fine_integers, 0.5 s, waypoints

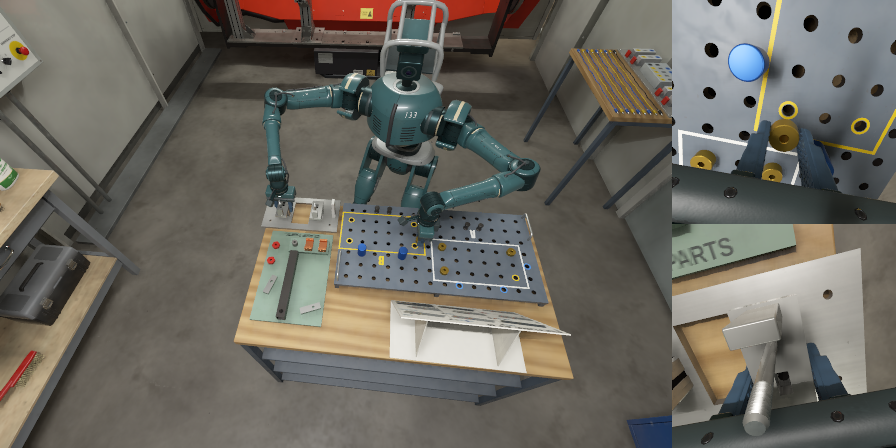R 517 -294 854, 1 0 -100, 38 -93 0, 45. L 441 262 911, 0 0 -100, -93 -38 0, 29. Base. Camera 1129 314 1915, -49 -29 -82, -48 88 -3
51661,-29436,85364,-30818,-6042,-115,4494,44099,26209,91131,-26058,17528,77,2912,0,0,0

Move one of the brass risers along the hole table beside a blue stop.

51626,-29402,85563,-30842,-6062,-24,3495,44259,25231,88756,-26082,17520,25,7,2,11,1
